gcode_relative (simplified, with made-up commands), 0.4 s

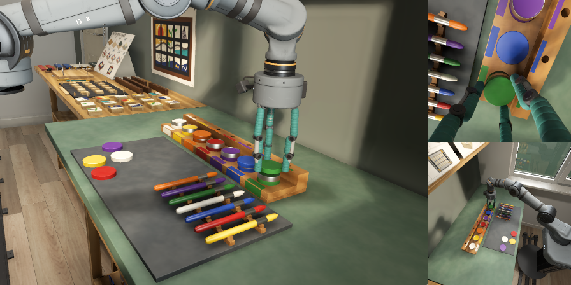R 683 -247 869, 3 0 -100, 52 85 2, 54. Base. Camera 183 -732 1158, 54 77 -34, 83 -56 5

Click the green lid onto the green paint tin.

G91 G1 X-0.1 Y0.0 Z-6.0 A0.0 B0.0 C0.0 S45.4
